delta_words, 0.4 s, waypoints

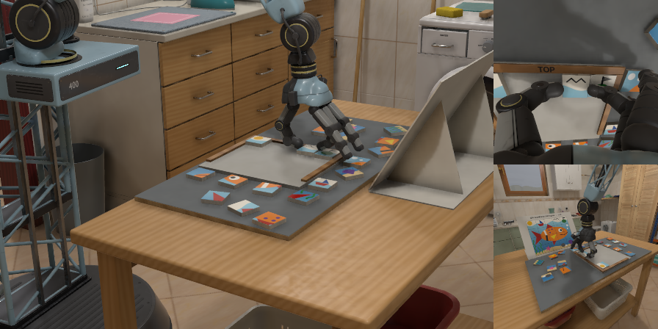R 134 633 1814, 7 100 -4, 83 -8 -55, 39, tips 0 -33 158, 30 113 166, 0 30 160, -30 114 166. Camera 667, -1 35 94, 100 3 0

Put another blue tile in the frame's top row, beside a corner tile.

R right 1 away 1 close 1t500499500i500501500m500499500r500500500
